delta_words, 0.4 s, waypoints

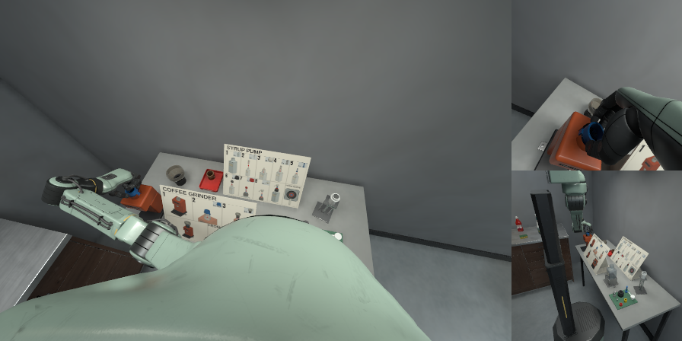R -545 726 367, 0 100 0, 38 0 92, 32, tips 18 29 148, 30 81 150, 8 81 150, -14 52 68. Base. Head 12 57. Camera 961, 0 84 54, 100 0 0

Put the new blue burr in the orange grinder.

R down 4 tipaway 0 close 15t504533489i498483495m499483494r500500500 B500500500 E500500
